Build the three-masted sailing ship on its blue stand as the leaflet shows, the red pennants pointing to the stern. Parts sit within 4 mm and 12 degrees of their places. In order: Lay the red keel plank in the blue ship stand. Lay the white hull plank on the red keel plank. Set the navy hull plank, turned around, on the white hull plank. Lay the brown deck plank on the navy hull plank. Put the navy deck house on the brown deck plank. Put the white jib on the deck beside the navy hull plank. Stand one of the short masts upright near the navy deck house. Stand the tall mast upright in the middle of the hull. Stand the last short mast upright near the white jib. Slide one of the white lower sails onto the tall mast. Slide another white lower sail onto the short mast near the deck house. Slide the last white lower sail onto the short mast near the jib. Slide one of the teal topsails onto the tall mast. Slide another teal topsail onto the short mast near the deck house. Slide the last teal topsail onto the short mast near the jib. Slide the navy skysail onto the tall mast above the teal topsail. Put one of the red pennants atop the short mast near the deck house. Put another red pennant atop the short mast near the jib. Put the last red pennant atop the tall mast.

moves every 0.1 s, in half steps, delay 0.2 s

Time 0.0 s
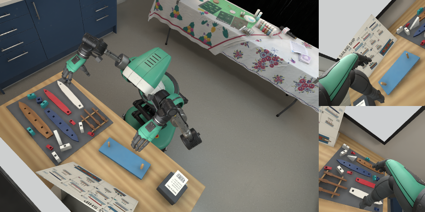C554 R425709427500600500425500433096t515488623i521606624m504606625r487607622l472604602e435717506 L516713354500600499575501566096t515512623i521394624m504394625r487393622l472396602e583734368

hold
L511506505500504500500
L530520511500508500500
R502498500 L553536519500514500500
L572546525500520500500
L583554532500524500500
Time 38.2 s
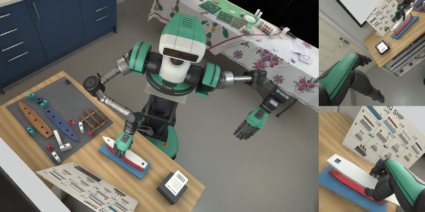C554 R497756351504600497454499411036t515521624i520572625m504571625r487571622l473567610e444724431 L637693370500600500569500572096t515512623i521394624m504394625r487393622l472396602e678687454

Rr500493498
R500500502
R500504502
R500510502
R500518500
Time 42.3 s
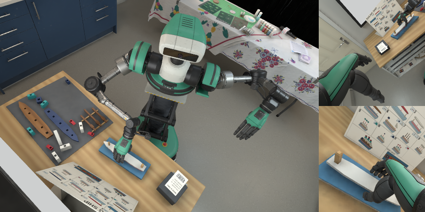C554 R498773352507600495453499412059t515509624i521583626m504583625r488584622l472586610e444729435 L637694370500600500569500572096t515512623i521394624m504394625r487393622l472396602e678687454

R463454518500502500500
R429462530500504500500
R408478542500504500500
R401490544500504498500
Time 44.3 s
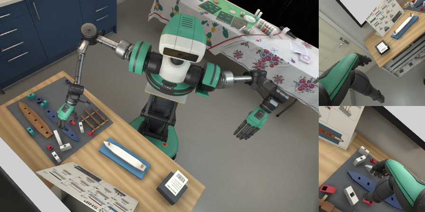C554 R413762390507600495441500419058t515510624i521583626m504583625r488584622l472586610e430683491 L637694371500600500569500572096t515512623i521394624m504394625r487393622l472396602e678687454

R459552519
R482542508
R496524501
R500508500
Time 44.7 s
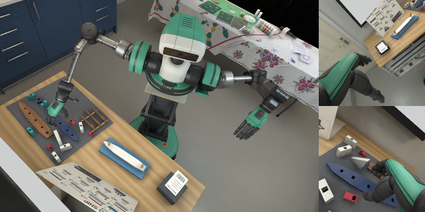C554 R399770396508600495438500421058t515510624i521583626m504583625r488584622l472586610e430683492 L637693371500600500569500572096t515512623i521394624m504394625r487393622l472396602e678687454

R500500500500502502500
hold
hold
R498514500502500500500
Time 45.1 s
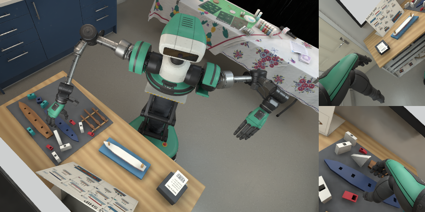C554 R398773396507600495438500422058t515510624i521583626m504583625r488584622l472586610e429685491 L637694371500600500569500572096t515512623i521394624m504394625r487393622l472396602e678687454

R496530501504502501500
R496540501
R498534500
R500522500
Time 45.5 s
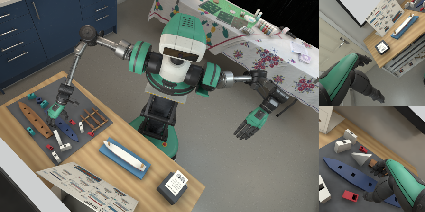C554 R398776397506600496437501422058t515510624i521583626m504583625r488584622l472586610e429686490 L637694371500600500569500572096t515512623i521394624m504394625r487393622l472396602e678687454

hold
hold
hold
Rt500503500i500497500m500497500r500497500l500498500
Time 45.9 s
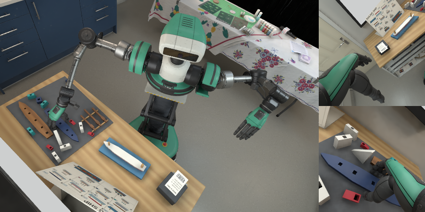C554 R397780396506600496437501422058t515510624i521583626m504583625r488584622l472586610e428688488 L637693371500600500569500572096t515512623i521394624m504394625r487393622l472396602e678687455

Rt500505500i500495500m500495500r500495500l500496500
hold
Rt500504500i500495500m500495500r500495500l500497500
Rt500504500i500495500m500495500r500495500l500497500
Rt500504500i500494500m500495500r500495500l500497500
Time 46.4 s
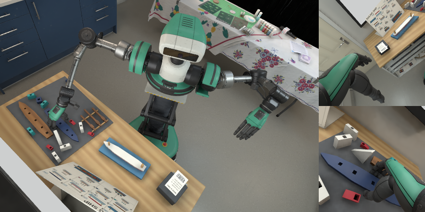C554 R397780396506600496437501422051t515514624i521579626m504581625r488580622l473582610e428688488 L637694370500600500569500572096t515512623i521394624m504394625r487393622l472396602e678687454

Rt500499500i499500500m500495500r500494500l500497500
Ri500501500m500495500r500500499l500497500
Rm500495500l500497500
Rm500495500l500497500
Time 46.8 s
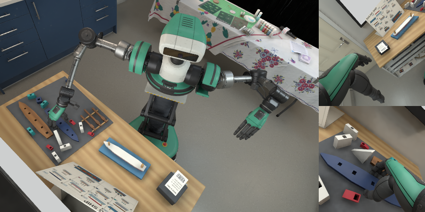C554 R397780397506600496437501422047t515514625i521576626m504576625r488574622l472578610e428688488 L637694370500600500569500572096t515512623i521394624m504394625r487393622l472396602e678687454

Rt500508499i500495499m500498499r500499500l500495500
Rt502524495i499487497m500494498r500498500
Rt503537490i499481496m500490497r500496500
Rt503539488i499479495m500488497r500495499
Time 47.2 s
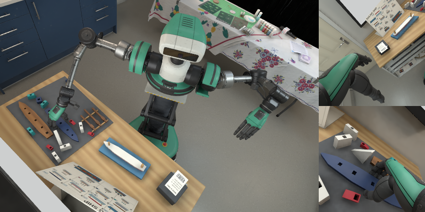C554 R397780397506600496437501422045t515515624i521575625m504575625r488575621l472573610e428688488 L637694370500600500569500572096t515512623i521394624m504394625r487393622l472396602e678687454

R500498500t503539487i500478494m501486496l500499500
R500486500i500477494r500494499l500498500
R500474500
R500466500
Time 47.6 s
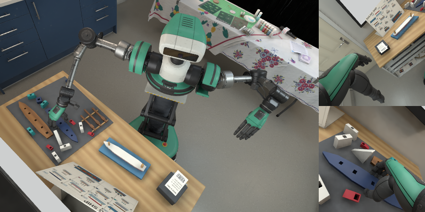C554 R397780397506600496437501422042t516518624i521575625m504575625r488574621l472571610e428688488 L637694370500600500569500572096t515512623i521394624m504394625r487393622l472396602e678687454

R502470500
R500480498
hold
R500500500
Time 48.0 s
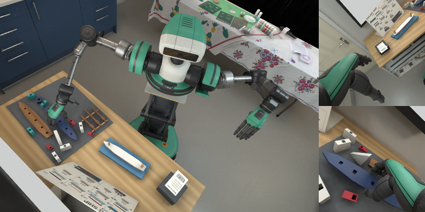C554 R398774397506600496437501422042t516518624i521575625m504574625r487574621l472570610e429686490 L637693371500600500569500572096t515512623i521394624m504394625r487393622l472396602e678687454

hold
hold
Re501510506
Rt501538487
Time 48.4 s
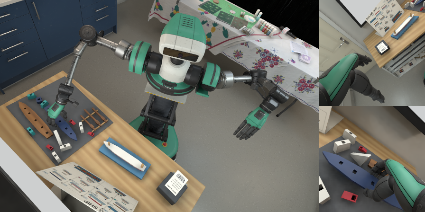C554 R398774397506600496437501422042t516518624i521575625m504574625r487574621l472570610e429686490 L637693370500600500569500572096t515512623i521394624m504394625r487393622l472396602e678687454

Re502516511
Re502520511
hold
R500498500e502518511
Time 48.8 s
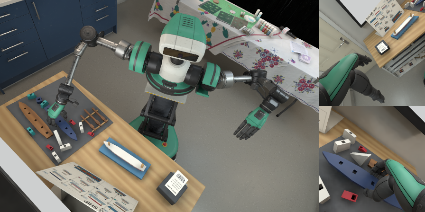C554 R397774397506600496437501422042t516518624i521575625m504574625r487574621l472570610e429689492 L637694371500600500569500572096t515512623i521394624m504394625r487393622l472396602e678687454

Re502522511
hold
Re501514506
Re501518506
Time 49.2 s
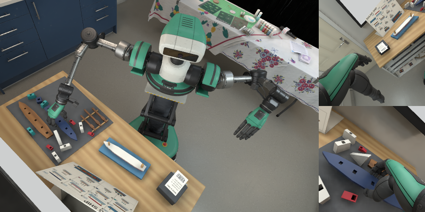C554 R397774397506600496437501422042t516518624i521575625m504574625r487574621l472570610e430692493 L637693371500600500569500572096t515512623i521394624m504394625r487393622l472396602e678687454

Re502520509
Rt500538487r501494499e503520507 Le501504496
Re504522507 Le501504496
Re504520507
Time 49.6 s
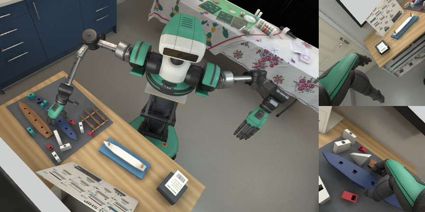C554 R397774397506600496437501422042t516518624i521575625m504574625r487574621l472570610e430695494 L637694371500600500569500572096t515512623i521394624m504394625r487393622l472396602e678687454

Re504522507 Le499494504
Re505524505
hold
hold
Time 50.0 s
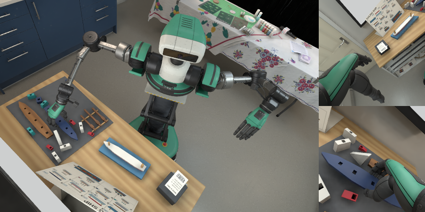C554 R398774397506600496437501422042t515518624i521574625m504574625r488574621l472570610e431700496 L637693370500600500569500572096t515512623i521394624m504394625r487393622l472396602e678688454

hold
hold
R500486498505494503500
R503474497511486507500
R508458494517480508500
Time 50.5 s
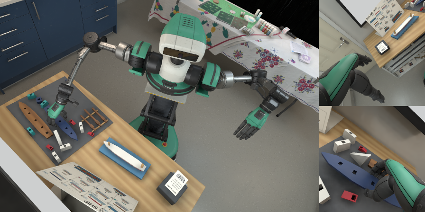C554 R397774397506600497437501422042t515518624i521574625m504574625r488574621l472570610e431701496 L637694370500600500569500572096t515512623i521394624m504394625r487393622l472396602e678687454

R514452493522474511500
R519448488524470512500
R526450486526470512500
R533454483524470510500
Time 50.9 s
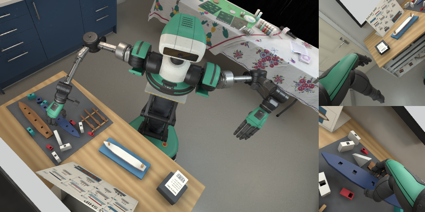C554 R399766396499600510450508414042t515518624i521574625m504574625r488574621l472570610e430699493 L637693371500600500569500572096t515512623i521394624m504394625r487393622l472396602e678687454

R539460483525468508500
R542466479523466507500
R546472478523466507500
R551478477523468507500
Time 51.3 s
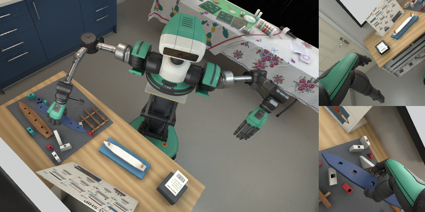C554 R404758394490597524466519408042t515518624i521574625m504574625r488574621l472570610e428697488 L637694370500600500569500572096t515512623i521394624m504394625r487393622l472396602e678687454

R553482478521468505500
R553488478522466503500
R551490477522464503500
R551492477520464503500
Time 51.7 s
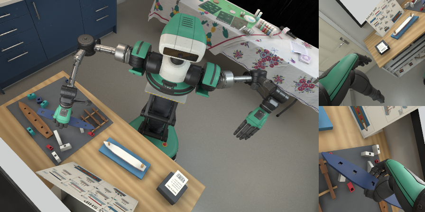C554 R414753389478591535487533406042t515518624i521574625m504574625r488574621l472570610e426694479 L637694370500600500569500572096t515512623i521394624m504394625r487393622l472396602e678687454

R553494478518466500500
R553496478519466498500
R552494479519464498500e503480445
R550494479519464498500
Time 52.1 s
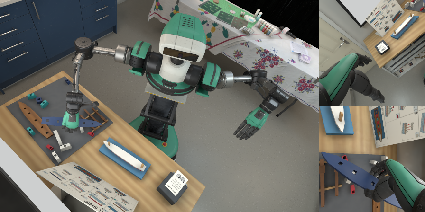C554 R425751384466584542513548413042t515518624i521574625m504574625r488574621l472570610e426691466 L637694370500600500569500572096t515512623i521394624m504394625r487393622l472396602e678687454

R550492479517464498500
R550494479517464496500
R550494481515464495500
R550494481515464495500
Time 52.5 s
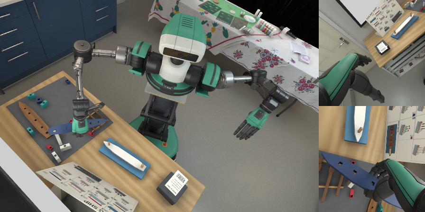C554 R435750380457579542535558426042t515518624i521574625m504574625r488574621l472570610e427688455 L637694370500600500569500572096t515512623i521394624m504394625r487393622l472396602e678687454

R547494482516462493500
R548494480514462491500
R547494482514464491500e516488457
R547494482514464491500e518488457
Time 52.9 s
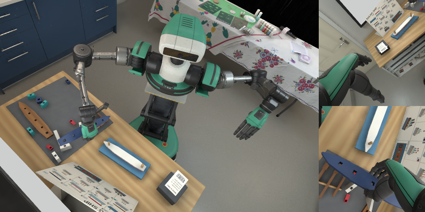C554 R445749376449577539555564446042t515518624i521574625m504574625r488574621l472570610e430686446 L637694370500600500569500572096t515512623i521394624m504394625r487393622l472396602e678687454

R545494482514464491500e521492456
R545492482512464491500e520496459
R545492484511464490500e522496458
R544496486511462488500e521498462
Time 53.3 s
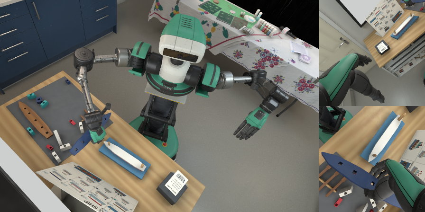C554 R454748372445577533570564469042t515518624i521574625m504574625r488574621l472570610e434684437 L637693370500600500569500572096t515512623i521394624m504394625r487393622l472396602e678687454

R543492483511464486500
R543494483511464486500
R541492483511464486500
R541494483511464486500
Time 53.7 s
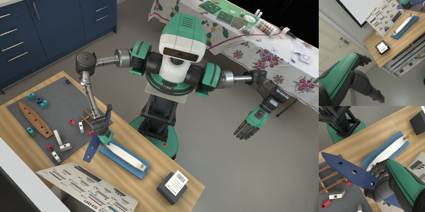C554 R462747368444579526580560491042t515518624i521574625m504574625r488574621l472570610e437684431 L637694371500600500569500572096t515512623i521394624m504394625r487393622l472396602e678687454

R541494483510464486500
R541492483510464484500
R541492485510464484500
R539492484510464484500
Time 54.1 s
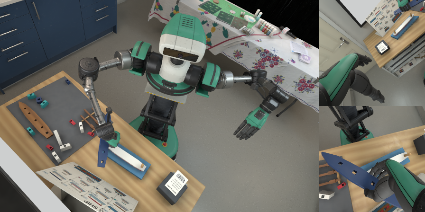C554 R471746364447583518585551517042t515518624i521574625m504574625r488574621l472570610e442685423 L637694370500600500569500572096t515512623i521394624m504394625r487393622l472396602e678687454

R539492484509466481500e530502470
R539494484509466481500e532502471
R539494484509466481500e534502471
R539496484509466481500
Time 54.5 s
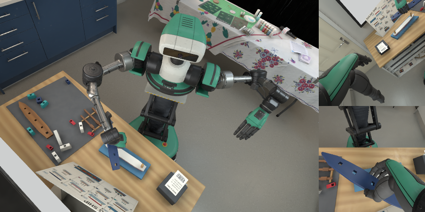C554 R480744360455589511582536544042t515518624i521574625m504574625r488574621l472570610e450686415 L637694370500600500569500572096t515512623i521394624m504394625r487393622l472396602e678687454

R537498484509466480500
R534504486509466480500
R532510485507466479500
R530518487507466479500
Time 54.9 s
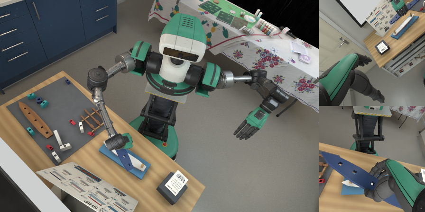C554 R488744357467594507573521565042t515518624i521574625m504574625r488574621l472570610e457689409 L637694370500600500569500572096t515512623i521394624m504394625r487393622l472396602e678687454

R526524488507468477500
R516528492507470479500
R510530494505472481500
R503534497503480486500
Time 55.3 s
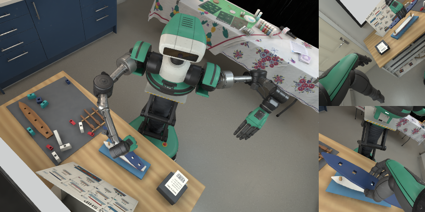C554 R495748354481598506558506581042t515518624i521574625m504574625r488574621l472570610e464694404 L637694370500600500569500572096t515512623i521394624m504394625r487393622l472396602e678687454

R502534500502490492500
R500520500
R500506500500498500500
hold
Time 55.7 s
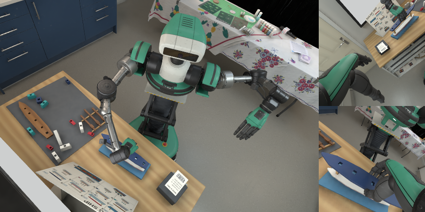C554 R496754353488599507548500587042t515518624i521574625m504574625r488574621l472570610e467697403 L637694370500600500569500572096t515512623i521394624m504394625r487393622l472396602e678687454

R500498502500500500500
hold
R495502503
R493506504
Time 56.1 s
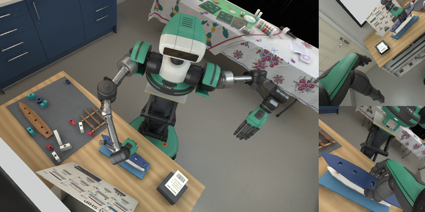C554 R496755354489599507548500588042t515518624i521574625m504574625r488574621l472570610e467698403 L637694370500600500569500572096t515512623i521394624m504394625r487393622l472396602e678687454

R495510503
R498512501
R500516500e502500499
R500520500
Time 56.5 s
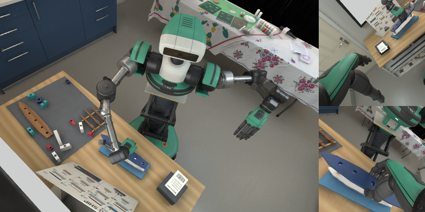C554 R495757354489599507548500588042t515518624i521574625m504574625r488574621l472570610e466699404 L637694370500600500569500572096t515512623i521394624m504394625r487393622l472396602e678687454

R500514500
hold
hold
hold
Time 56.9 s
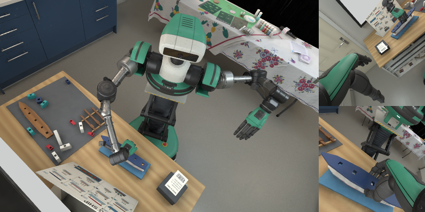C554 R495760354489599507548499588042t515518624i521574625m504574625r488574621l472570610e466699404 L637694370500600500569500572096t515512623i521394624m504394625r487393622l472396602e678687454

hold
R500500500498498501500
R500502500496498499500
R498506500497500497500t502539487m500487497r500493498
R498510501497500495500
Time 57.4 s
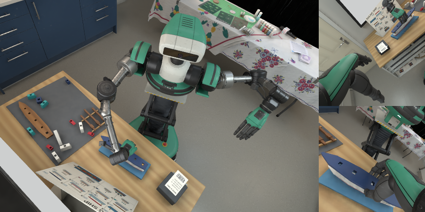C554 R495761354488599506547501588042t515518624i521574625m504574625r488574621l472570610e466699404 L637694370500600500569500572096t515512623i521394624m504394625r487393622l472396602e678687454

R498514501
R500520502499500498500
R500530500
R500534500
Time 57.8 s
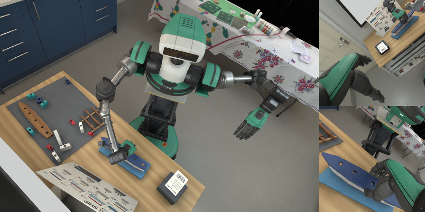C554 R495764354491600504547501588042t515518624i521574625m504574626r488574621l472570610e465701405 L637694370500600500569500572096t515512623i521394624m504394625r487393622l472396602e678687454

R500530500
R500518500
hold
hold
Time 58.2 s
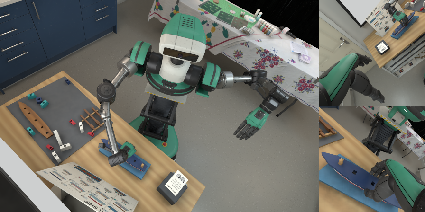C554 R495770354491600504547501588042t515518624i521574625m504574626r488574621l472570610e466704404 L637694370500600500569500572096t515512623i521394624m504394625r487393622l472396602e678687454

Rt501530492i500483497m500490498r500495499
Rt500510498i500494499m500497499r500498500
Rt500499500i500501500m500501500r500501500l500501500
Rt500499500i500501500m500501500r500501500l500502500
Rt500499500i500502500m500502500r500502500l500503500
Rt500499500i500502500m500502500r500503500l500503500
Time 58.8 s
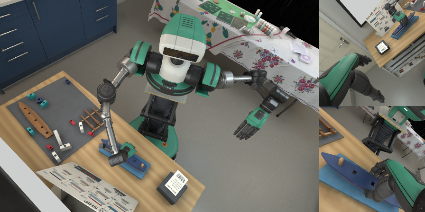C554 R495770354491600504547501588044t515516624i521575625m504575626r488575621l472570610e466704404 L637694370500600500569500572096t515512623i521394624m504394625r487393622l472396602e678687454

Rt500495500i500505500m500505500r500506500l500507500
Rt500491500i500510500m500510500r500511500l500515500
Rl500514499
Rt500496500i500504500r500505500
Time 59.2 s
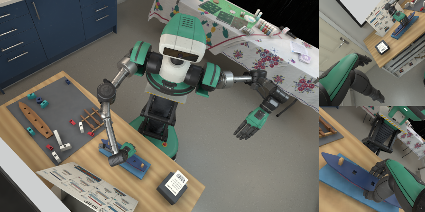C554 R495770354491600504547501588053t515512624i521580626m504580626r487580621l472577610e466704404 L637694370500600500569500572096t515512623i521394624m504394625r487393622l472396602e678687454

Rt500499500r500501500
Rt500501500
R500496502
R498478501500502500500
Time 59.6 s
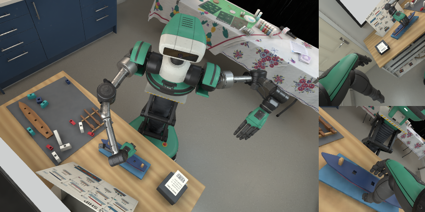C554 R495770354491600504547501588065t515506624i521586626m504587626r487587621l472589609e466704404 L637694370500600500569500572096t515512623i521394624m504394625r487393622l472396602e678687454

R496454501498506500500
R484438507496518499500e461468517
R468438513497530497500e443466532
R446454518497538497500
